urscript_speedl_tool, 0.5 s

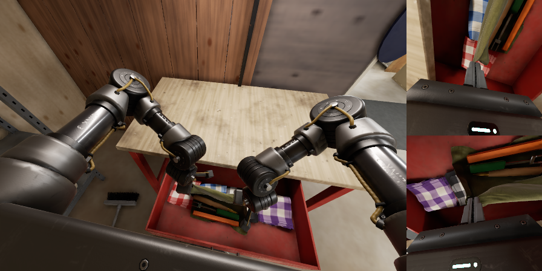R 167 652 190, 4 98 20, -98 0 18, 2. L -59 633 261, 3 98 21, -18 21 -96, 1. Base. Camera 1458, 0 77 64, 100 0 0

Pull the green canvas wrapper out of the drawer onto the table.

speedl(in_tool([0.019, -0.003, -0.012, -0.08, 0.17, 0.01]), a=5) # right
rq_move(255) # right
speedl(in_tool([-0.003, 0.030, -0.028, -0.17, 0.07, 0.00]), a=5) # left
rq_move(255) # left
set_base([0.000, 0.000, 0.000])
